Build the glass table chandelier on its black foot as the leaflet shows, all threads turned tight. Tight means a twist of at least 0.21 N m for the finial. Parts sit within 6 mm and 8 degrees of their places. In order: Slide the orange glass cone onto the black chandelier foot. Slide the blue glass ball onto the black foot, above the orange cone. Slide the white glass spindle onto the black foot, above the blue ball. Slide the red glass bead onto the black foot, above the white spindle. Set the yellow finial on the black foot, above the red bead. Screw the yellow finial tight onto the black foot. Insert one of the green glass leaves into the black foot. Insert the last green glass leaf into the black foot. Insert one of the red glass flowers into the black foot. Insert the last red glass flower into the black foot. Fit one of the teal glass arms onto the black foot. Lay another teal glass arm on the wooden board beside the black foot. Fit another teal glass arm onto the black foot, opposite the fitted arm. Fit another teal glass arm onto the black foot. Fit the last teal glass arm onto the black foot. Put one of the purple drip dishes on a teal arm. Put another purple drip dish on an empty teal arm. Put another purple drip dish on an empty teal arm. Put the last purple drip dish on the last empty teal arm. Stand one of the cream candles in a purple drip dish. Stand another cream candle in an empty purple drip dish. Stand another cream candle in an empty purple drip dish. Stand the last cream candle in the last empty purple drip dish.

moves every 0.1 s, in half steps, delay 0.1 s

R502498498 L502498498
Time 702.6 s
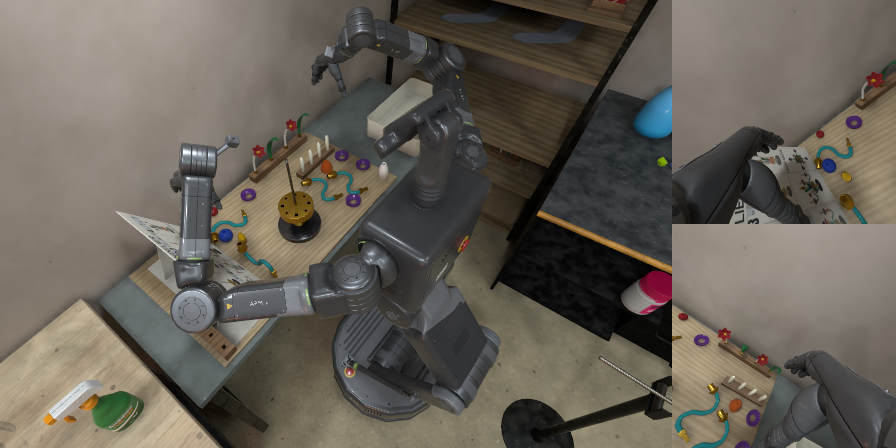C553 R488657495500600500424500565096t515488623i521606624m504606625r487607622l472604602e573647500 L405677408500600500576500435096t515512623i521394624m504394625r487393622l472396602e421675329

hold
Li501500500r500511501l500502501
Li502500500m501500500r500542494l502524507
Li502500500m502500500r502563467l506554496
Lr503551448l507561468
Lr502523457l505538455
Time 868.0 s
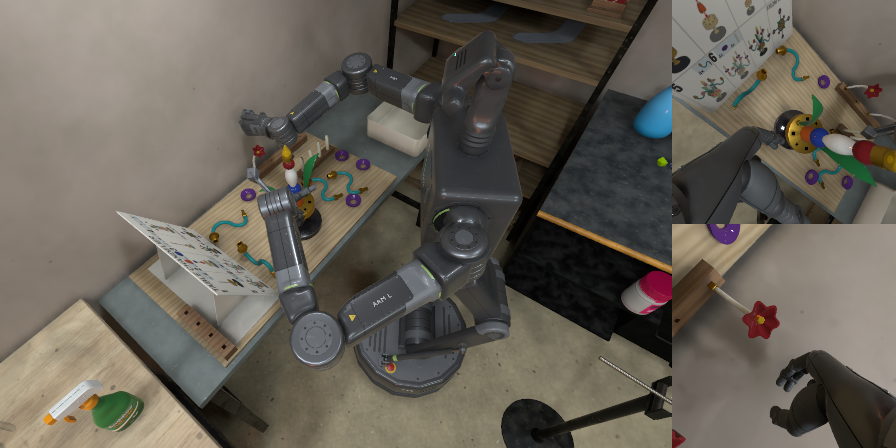C553 R423695512496521598401510494027t515526625i524568625m507568626r490541566l479539559e510661510 L467692413550544575559420508096t515512623i523394624m506394625r490460566l478461560e484663305

R544582544485550563500
R560576531491548564500e499566482
R569564518495540554500
R566550509500530540500
R542528504501516522500
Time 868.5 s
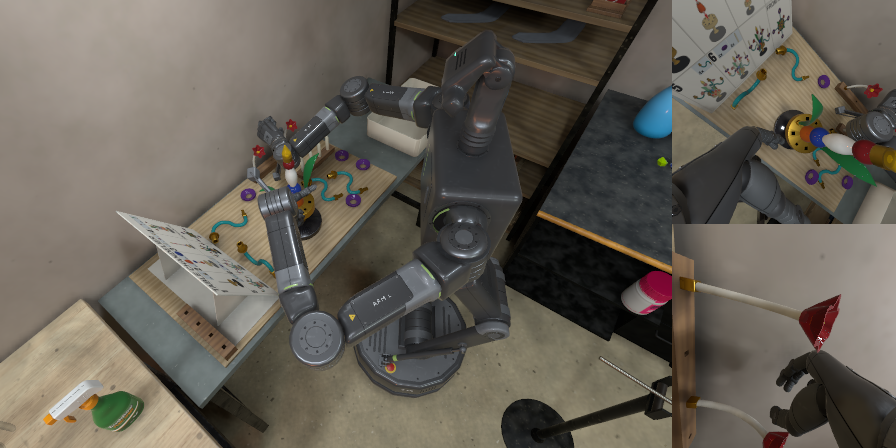C553 R439715519520533592414461533027t515526625i524568625m507568626r490541566l479539559e511677507 L467692413550544575559420508096t515512623i523394624m506394625r490460566l478461560e484663305

R516510501
hold
hold
hold
hold
hold
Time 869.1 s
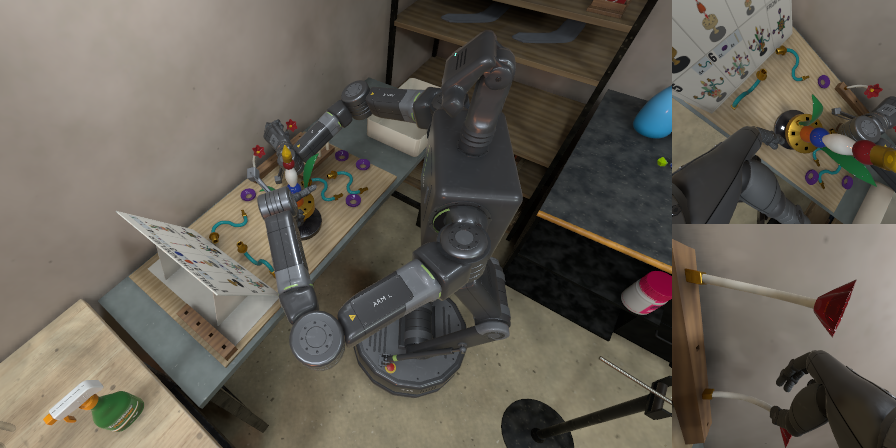C553 R440716519520533592415460533027t515526625i524568625m507568626r490541566l479539559e512678507 L467692413550544575559420508096t515512623i523394624m506394625r490460566l478461560e484663305

hold
R505522518502500500500
R510544535
R510546535
R507528522502500500500
R505512510
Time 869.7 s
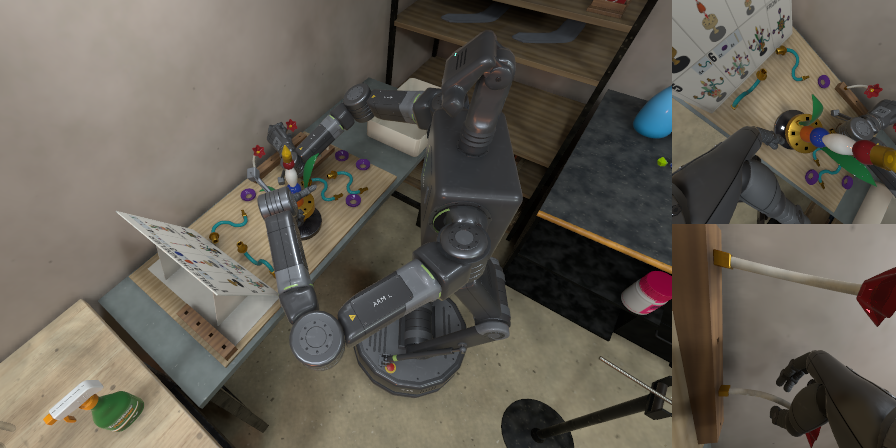C553 R441724526521532592415460533027t515526625i524568625m507568626r490541566l479539559e514682508 L467692413550544575559420508096t515512623i523394624m506394625r490460566l478461560e484663305

hold
hold
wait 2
Rt500503500i500497500m500496500
Rt500506500i500495500m500494500
Ri500495500m500494500
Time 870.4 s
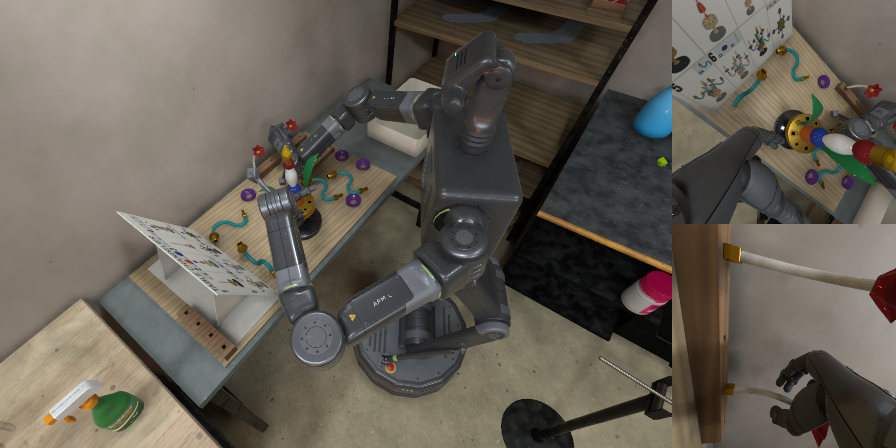C553 R441725526521532592415460533022t515528625i524566625m507565626r490541566l479539559e514683508 L467692413550544575559420508096t515512623i523394624m506394625r490460566l478461560e484663305

Rt500505500i500495500m500494500
Rt500505500i500495500m500494500
Rt500505500i500495500m500494500
Rt500505500i500494500m500494500
Rt500505500i500494500m500494500
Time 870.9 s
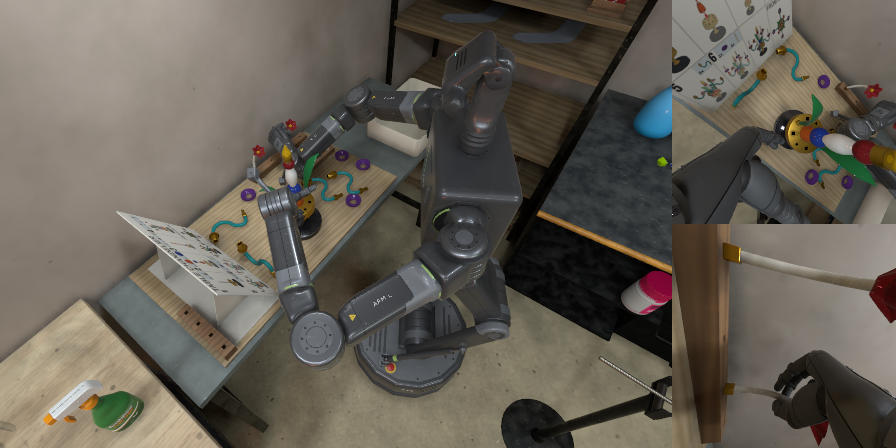C553 R441725526521532592415460533006t515535625i524557626m507555626r490541566l479539559e514683508 L467692413550544575559420508096t515512623i523394624m506394625r490460566l478461560e484663305

Rt500500499i500494500m500499499
Rt500505498i500498499m499496498
Rt501514495i499495497m499493496r500500498l500500498
Rt502521492i498493496m499490495r500500497
Rt502522492i498491496m499490495l501500497
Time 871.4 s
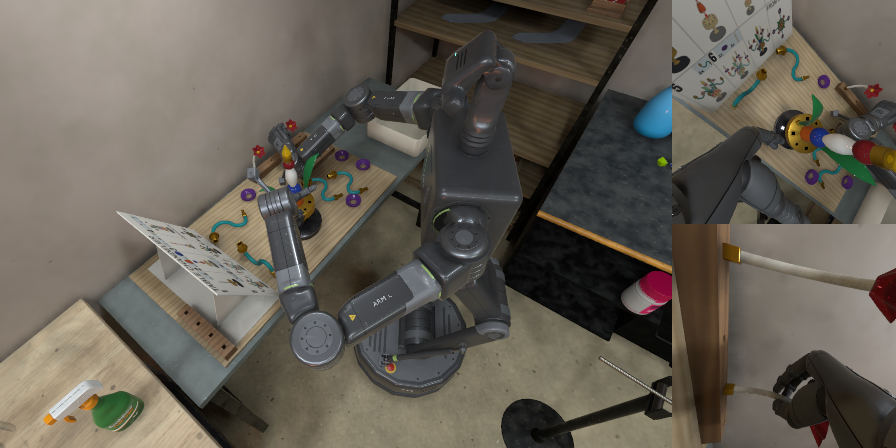C553 R441725526521532592415460533002t515537624i524555625m506554626r490541564l479539558e514683508 L467692413550544575559420508096t515512623i523394624m506394625r490460566l478461560e484663305

Rr500500497
Ri497490496r500500497l501501498
Rr500500497l500500498
Rr500500497l500500498
hold
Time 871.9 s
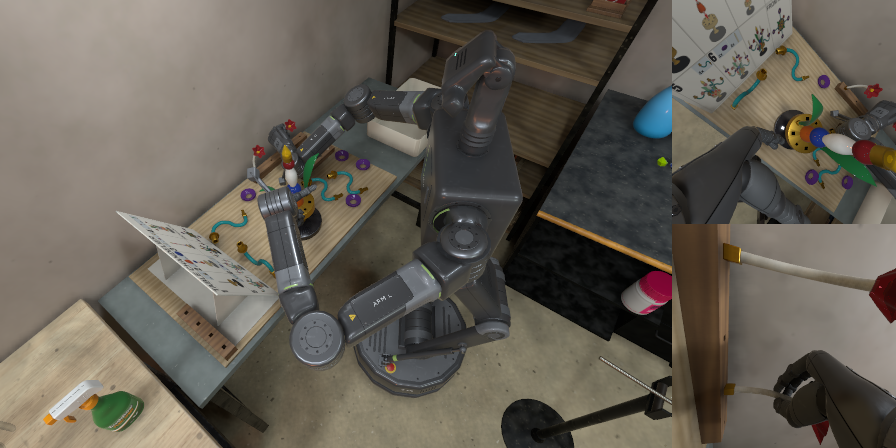C553 R441725526521532592415460533002t515538624i523556625m506554626r490540561l479539555e514683508 L467692413550544575559420508096t515512623i523394624m506394625r490460566l478461560e484663305

R502484498i498489496r500501497l500501498 L486506493498502502500
R502460498e501474512 L457520482492504504500
R500440498495504488500 L433532475488506505500
R500434494488510461500r500501498l500501498 L425536472486506505500
R503434490481516439500 L425538472486506505500
